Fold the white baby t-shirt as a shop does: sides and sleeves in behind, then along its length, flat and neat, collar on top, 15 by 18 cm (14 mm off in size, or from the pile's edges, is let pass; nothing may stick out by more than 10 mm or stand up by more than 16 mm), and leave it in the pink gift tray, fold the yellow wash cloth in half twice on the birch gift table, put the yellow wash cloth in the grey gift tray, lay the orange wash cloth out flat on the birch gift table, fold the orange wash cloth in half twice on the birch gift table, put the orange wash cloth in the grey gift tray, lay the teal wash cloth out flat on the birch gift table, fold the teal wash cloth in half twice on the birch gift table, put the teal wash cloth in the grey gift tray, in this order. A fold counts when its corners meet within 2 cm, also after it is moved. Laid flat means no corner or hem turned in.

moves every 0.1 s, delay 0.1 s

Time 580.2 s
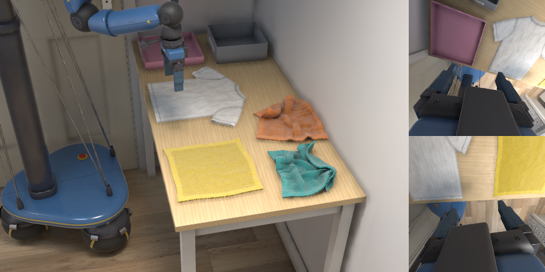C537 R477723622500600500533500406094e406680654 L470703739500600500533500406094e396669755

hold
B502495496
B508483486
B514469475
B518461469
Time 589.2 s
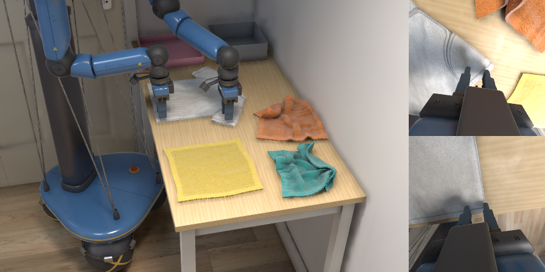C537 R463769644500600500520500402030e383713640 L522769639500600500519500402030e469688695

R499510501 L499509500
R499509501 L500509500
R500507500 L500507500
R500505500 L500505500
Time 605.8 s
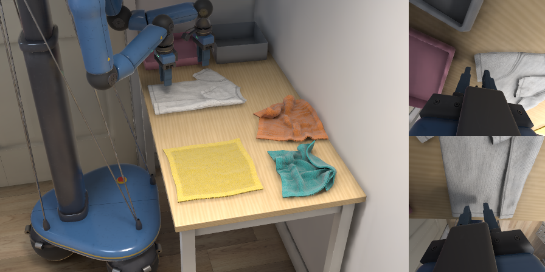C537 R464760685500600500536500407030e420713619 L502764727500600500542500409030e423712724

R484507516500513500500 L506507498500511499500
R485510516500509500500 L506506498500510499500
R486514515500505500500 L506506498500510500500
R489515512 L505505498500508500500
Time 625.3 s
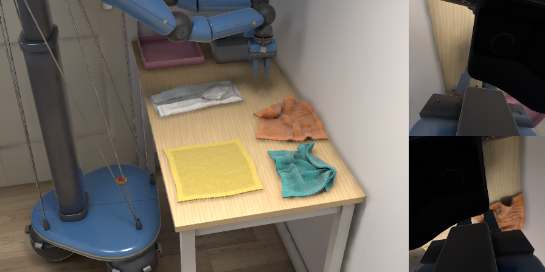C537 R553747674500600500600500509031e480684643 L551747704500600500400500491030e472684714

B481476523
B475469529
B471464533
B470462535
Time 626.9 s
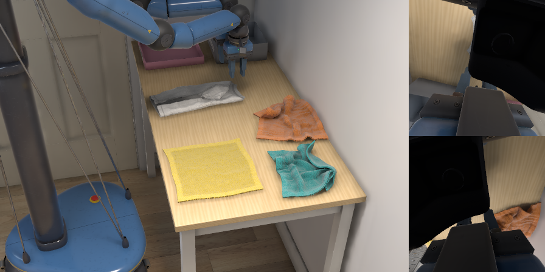C537 R531747673500600500596500528031e466684628 L523747702500600500404500471030e443684696

hold
hold
R500501500 L500501500
R500507500e500507500 L500507500e500507500
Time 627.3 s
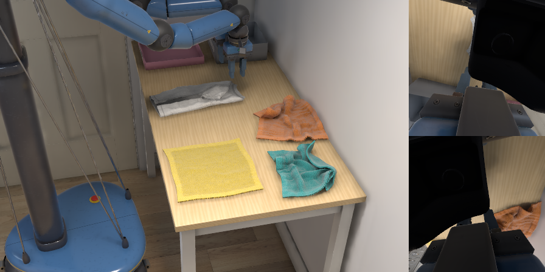C537 R531747673500600500596500528031e466684628 L523747702500600500404500471030e443684696

R499515499e500516500 L499515499e500516500
R499522500e500521500 L499522500e500521500
R501525500e500520500 L501525500e500520500
R501524500e501520500 L501524500e501520500
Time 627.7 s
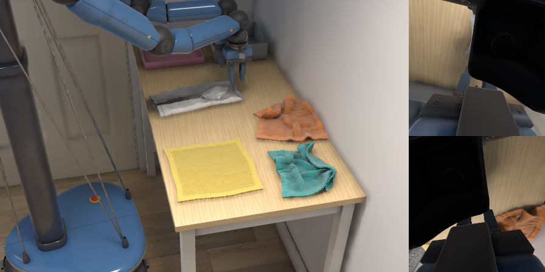C537 R531753673500600500596500528031e466689628 L523753701500600500404500471030e443689696

R500519500e500521500 L500520500e500521500
R499514500e499521500 L499514500e499522500
Re500513500 Le499514500
hold
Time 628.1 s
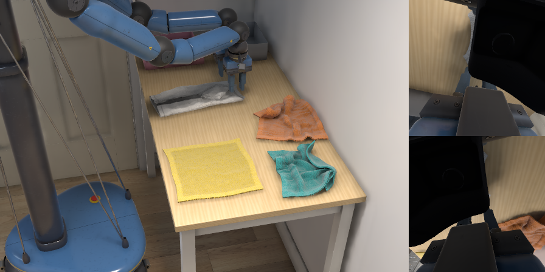C537 R531763673500600500596500528031e466700628 L523763702500600500404500471030e443700696

hold
hold
hold
R500502500 L501502499
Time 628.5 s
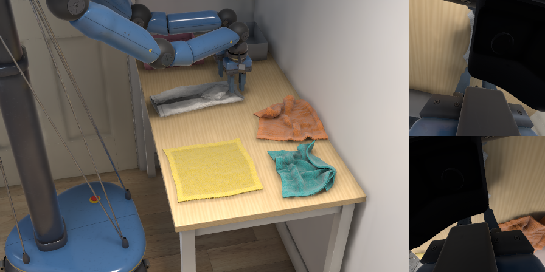C537 R531763673500600500596500528031e466699628 L523762702500600500404500471030e443699696

R500504500 L501504498
R500506500 L501506497
R500508500500501501500 L501507497500501501500
R500509500 L501509497499501501500
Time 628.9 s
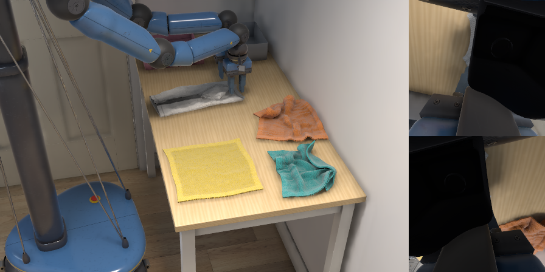C537 R531764673500600500596500528031e466699628 L523764701500600500404500471030e444699696

R500510500 L500510497499501501500
R500511500 L500511498
R500511500500501501500 L500510498
R500510500 L500510499
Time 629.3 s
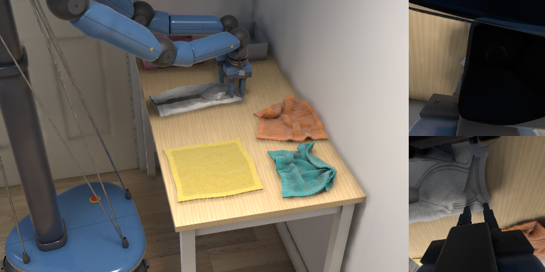C537 R532769673499600500596501528031e467698628 L524769700498600500404498473030e446696696

R500508500500500500500 L500509500
R500506500 L500507500
R500504500 L500505500
hold
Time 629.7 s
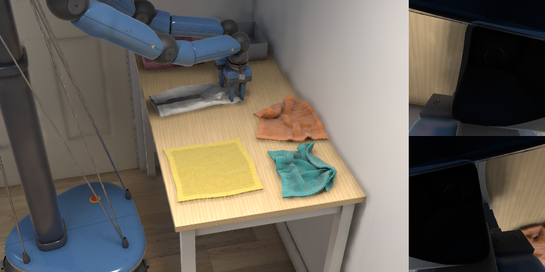C537 R532773673498600500596502527031e468696629 L524772700499600500404499473030e447695696

hold
R500503500 L500503500
hold
hold
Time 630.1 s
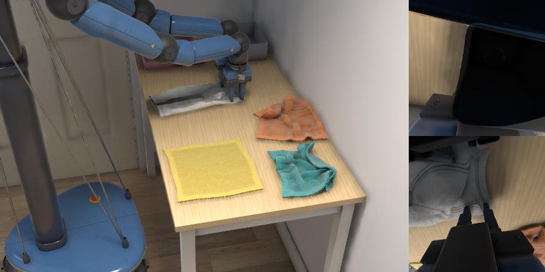C537 R532773673498600500596502527031e469695629 L524772700499600500404499473030e447694696

R500502500500500500497 L500503500500500501497
R500502500500500500496
R500503499500500500508
L499503500500500500497
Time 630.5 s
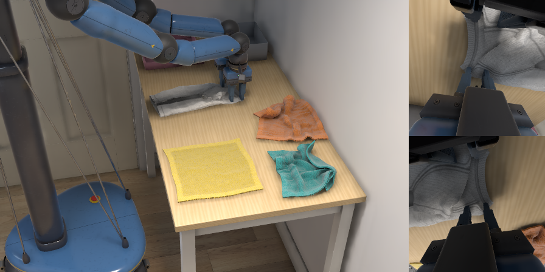C537 R532773673499600500596501527031e469695629 L524772700498600500404498473027e448693696

hold
R500502500500500500497 L499503500500500500497
hold
L499503500499500500497
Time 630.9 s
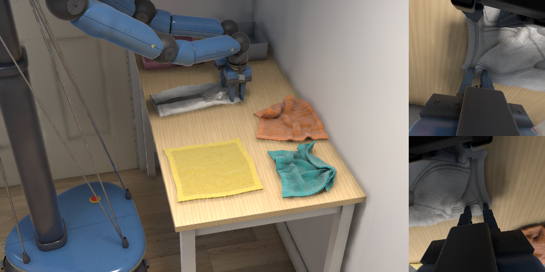C537 R532773673499600500596501527029e469696629 L524773700499600500404499473021e448694695

hold
R499502500500500500497 L499503500500500501497
hold
R500503500500500501497 L500503500500500500497
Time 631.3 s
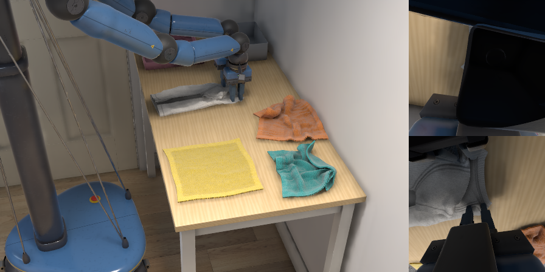C537 R532773673499600500596501527021e468696629 L524772700498600500404498473016e448694696

hold
R500502499500500500497 L499503500500500500497
hold
R499503499499500500497 L499503500500500501497
